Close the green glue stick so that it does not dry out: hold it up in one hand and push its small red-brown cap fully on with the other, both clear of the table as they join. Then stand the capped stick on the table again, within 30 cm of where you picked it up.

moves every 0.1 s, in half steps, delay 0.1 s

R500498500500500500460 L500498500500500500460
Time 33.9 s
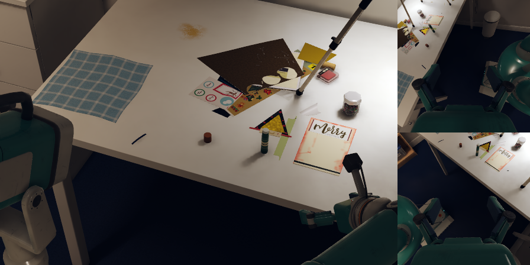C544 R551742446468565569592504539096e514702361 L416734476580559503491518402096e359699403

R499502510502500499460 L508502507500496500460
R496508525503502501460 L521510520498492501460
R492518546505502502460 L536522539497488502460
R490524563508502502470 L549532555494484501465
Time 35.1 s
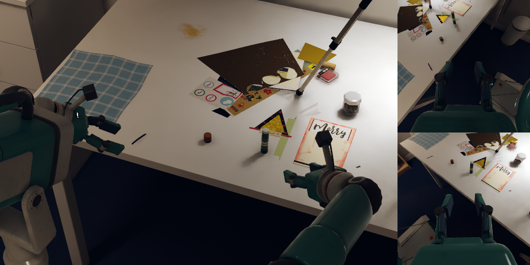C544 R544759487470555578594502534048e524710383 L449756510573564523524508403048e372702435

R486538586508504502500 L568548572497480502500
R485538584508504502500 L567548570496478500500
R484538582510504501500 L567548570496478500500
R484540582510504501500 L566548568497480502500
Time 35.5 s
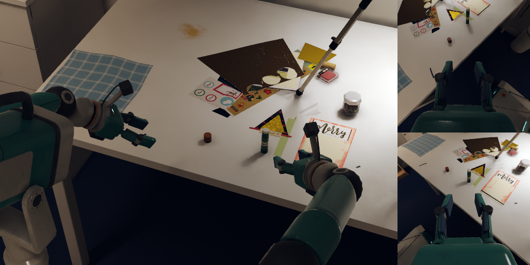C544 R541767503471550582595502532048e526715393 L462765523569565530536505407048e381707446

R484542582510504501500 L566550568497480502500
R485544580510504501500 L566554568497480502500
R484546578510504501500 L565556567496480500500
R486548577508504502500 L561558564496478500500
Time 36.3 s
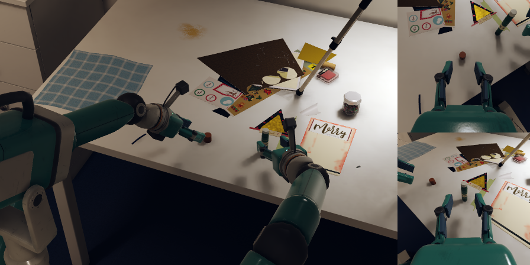C544 R535788535474539588596500528048e526739420 L488790549556570543561500421048e412734468

R497510511 L508512509
R499502503 L504502503500496500500
hold
L499496498
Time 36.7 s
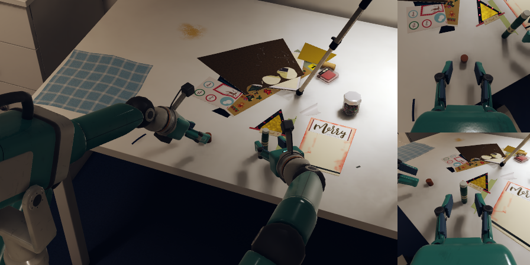C544 R535790536474538589596500527048e526741422 L489792551554571545564500423048e415736469

hold
hold
R499494498
R499492498 L497494499
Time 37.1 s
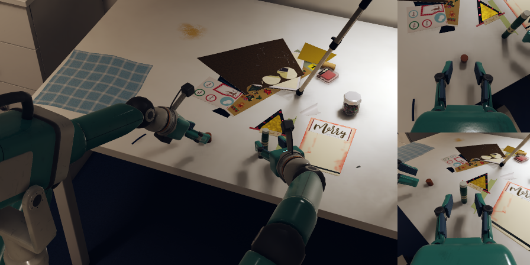C544 R535790536475538589596500527048e526741422 L489792551554571545564500423048e414736468

R499492498502500499500 L497492499
hold
hold
hold
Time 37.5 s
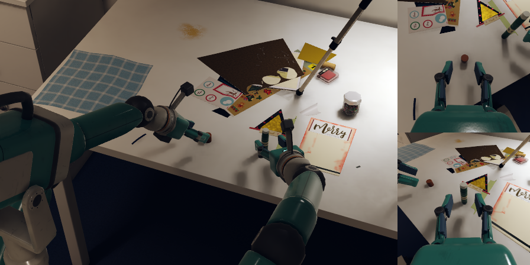C544 R535789536475538589596500527048e526741422 L489792551554571545564500423048e414736468

R493514513500500500490 L510510506500500500490
R491530528 L521524513
R488536536 L525532516
R489526534 L522524515
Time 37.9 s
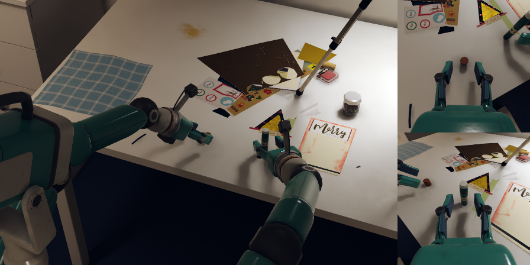C544 R533795541475538589596500527038e525747426 L493796553554571545564500423042e418742470

R490514524 L515512510
R494510515 L508508507
L504502503
hold
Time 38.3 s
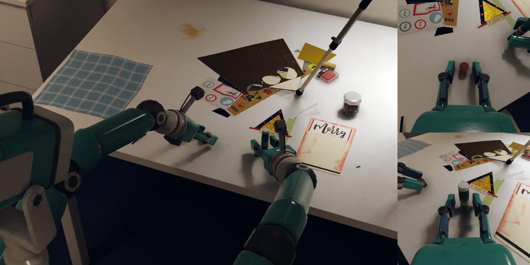C544 R532798545475538589596500527038e523752429 L495799555554571545564500423038e421747471

hold
R500496500500502500477 L499496498500502500479
hold
hold
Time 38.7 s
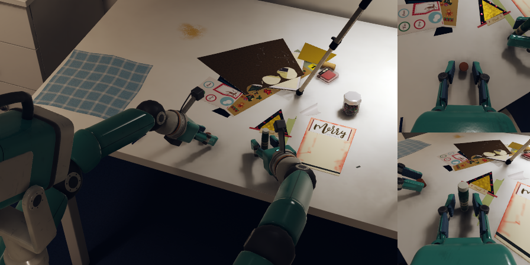C544 R532798545475538589596500527031e523752429 L495799555555571545563500423034e421747471

hold
hold
hold
hold
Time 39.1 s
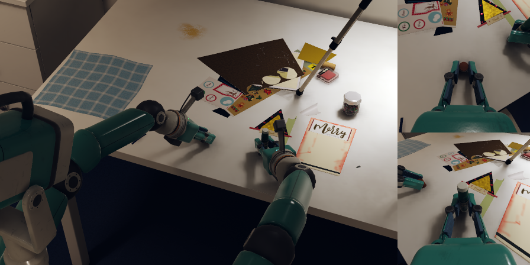C544 R532798545475538589596500527017e523752429 L495799555555571545563500423020e421747471

L500496500500500500497
hold
hold
hold
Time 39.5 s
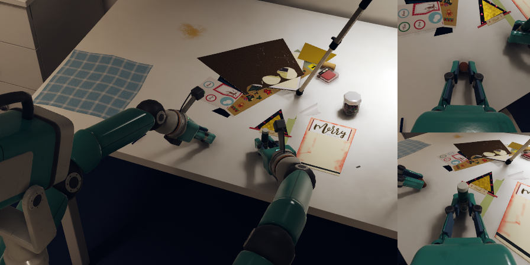C544 R532798545475538589596500527017e523752429 L495799555555571545563500423020e421748472

hold
hold
hold
R495478496500494500500 L498472497502502499500
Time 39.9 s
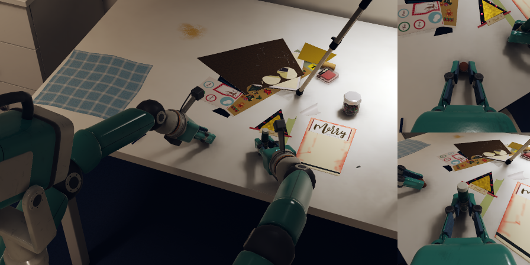C544 R532798545475538589596500527017e523752429 L495799555555571545563500423020e421748472

R487458493500488500500 L498444492502506499500
R467444486501480502500 L494414485500514500500
R444444479500470500500 L491402475500520500500
R430454473500464500500 L485398465500524500500
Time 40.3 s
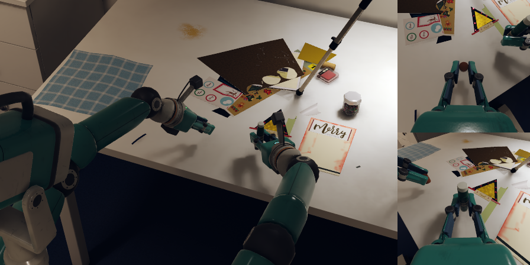C544 R525788543463538585592500540017e523748428 L494784552559571540556500417020e419742470

R423464470500464500500 L479402450500524500500
R420476467500464500500 L475410436500524500500
R420480467501464502500 L475424427500524500500
R428486470501466502500 L478442425500522500500
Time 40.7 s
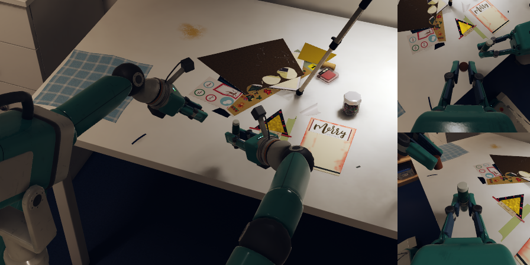C544 R509783536442537572578500563017e520744428 L489765540565570529541501409020e410727464

R441492476500470500500 L487462432499520498500
R458494482500474500500 L501484453498518501500
R473494488500480500500 L511498475498514501500
R487496493 L513506490
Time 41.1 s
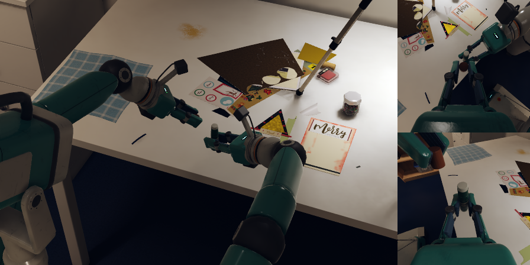C544 R499782533429537560565500576017e518747431 L488761529568571520529500404020e406721460

R494498497500496500500 L504500495500504500500
L501496497
hold
hold
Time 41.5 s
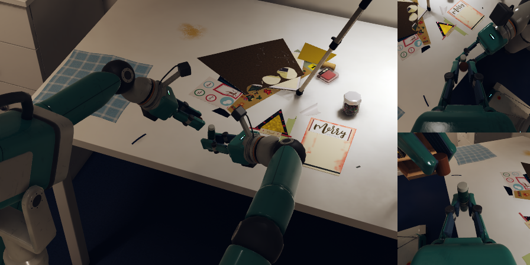C544 R498782532428538558563500578017e518747431 L489761529568571519527500404020e407722460

hold
hold
R499496498500500500492 L505496502
R499496498500500500492 L514496504
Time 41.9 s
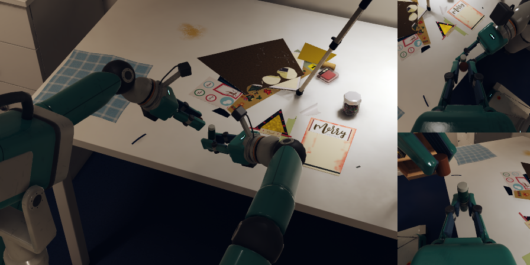C544 R498782532428537558563500578017e518747431 L490761529568571519527500404020e407722460

R499496498500500500492 L521498504
L522500506
L522500506
L519502505
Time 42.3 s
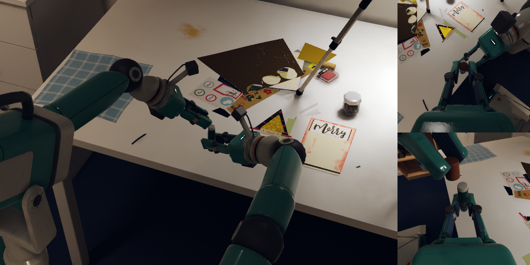C544 R498782532428538558563501577016e518747431 L494762530568571519527500404020e411725461

L515504503
L508506502500498500490
L504508500500500500490
L502510499500500500490
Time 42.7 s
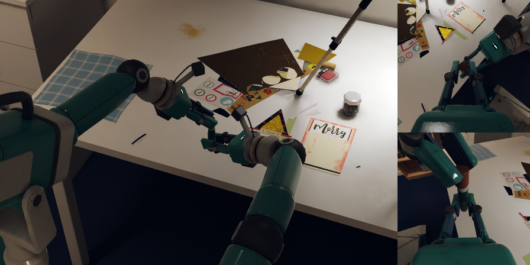C544 R498782532428538558563501578016e518747431 L497763531568571519527500404020e414728463

L501510502
L501508502
L496506497
L493506492
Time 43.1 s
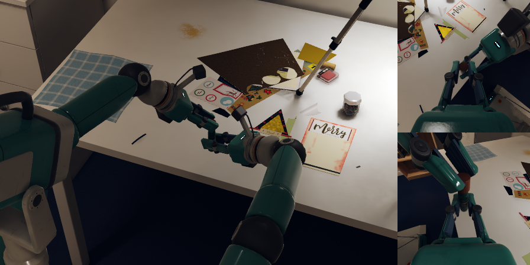C544 R498782532428538558563501577016e518747431 L497766532568571519527500404019e414728463

L495512496
R502492499501500502500 L502520499
L503522501
L500522500
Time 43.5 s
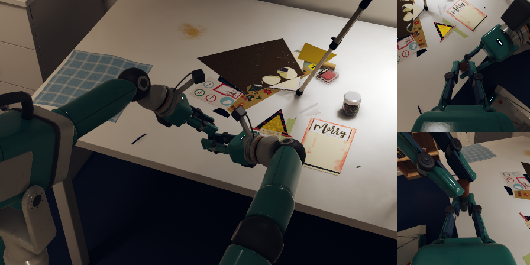C544 R498783532428537558563501578016e518748431 L497769531568570520527500404019e413728463

L499522498
L499524498
hold
hold
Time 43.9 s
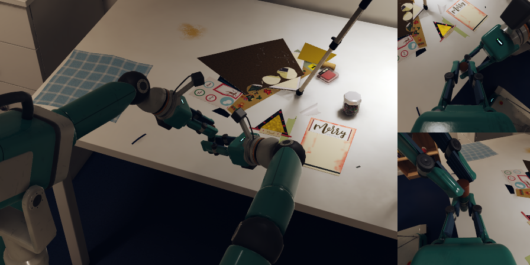C544 R498784532428538558563501578016e518748431 L497770532569570520528500404019e412727463

L501508497
L501496497
L501488497
L501484497
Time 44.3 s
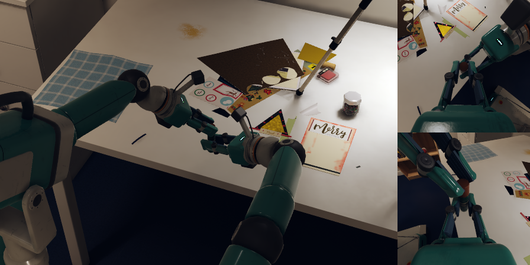C544 R498782532428537558563501578016e518748431 L497768531568570520528500404019e413728463

hold
L499494498
hold
hold
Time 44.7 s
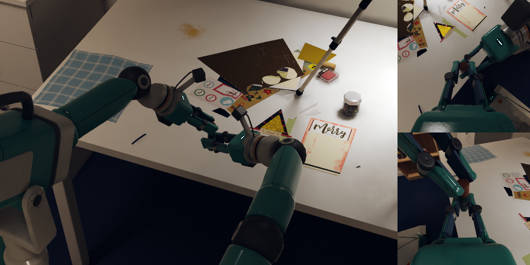C544 R498781532428537558563500578016e518747431 L497767531568571519527500404019e414728463

L500502500
L500512500
L499520498
L497522499
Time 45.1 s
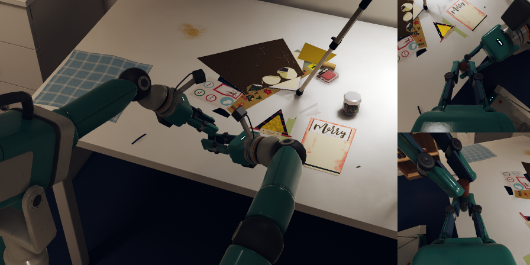C544 R498783532428538558563501578016e518748431 L497769531568570520528500404019e413728463

L499524498
L499528498
L501526497
L501524497
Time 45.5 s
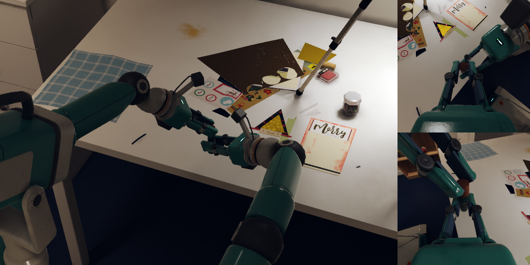C544 R498784532428538558563501578016e518748431 L497770532569570520528500404019e412727463

hold
hold
L501524497495500507500
L501526497492500511500
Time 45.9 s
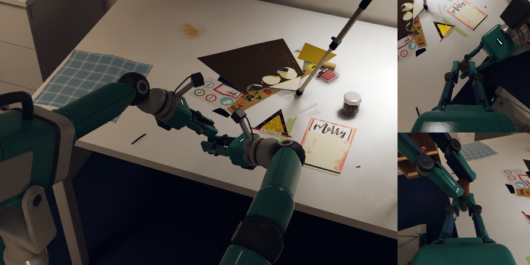C544 R498784532428538558563501578016e518748431 L496770532569570520528500404019e413728463

L501530497
L502532495
L500532496496502505500
L500532496
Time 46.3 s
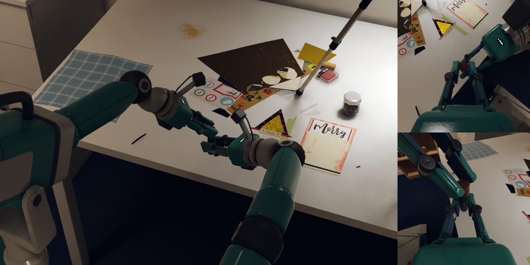C544 R498784532428538558563501578016e518749431 L497771532568571519528499404019e413729464

hold
hold
hold
hold
L503514496499500503500
